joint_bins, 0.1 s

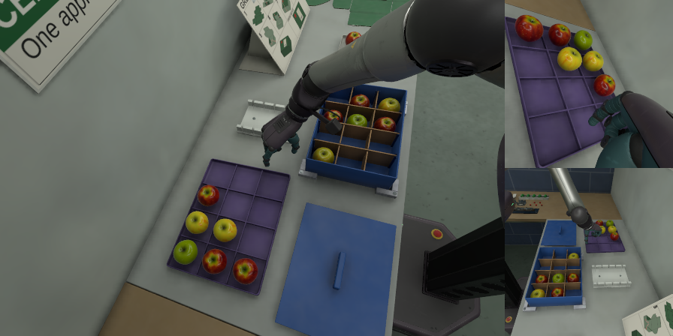R joints -16 63 -37 94 -78 -56 53, 587 5 121, 1 1 -100, 70 71 1, 47, tips 15 5 125, 15 89 126, 6 44 70, -10 40 62, -22 40 56. Torso joints 869. Base. Camera 451 376 770, 27 -42 -87, -94 -33 -13

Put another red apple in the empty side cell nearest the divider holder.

126 133 129 113 124 132 143 124 128 128 128 128 128 128 128 128 128 128 128 129 128 128 129 128 128 128 128
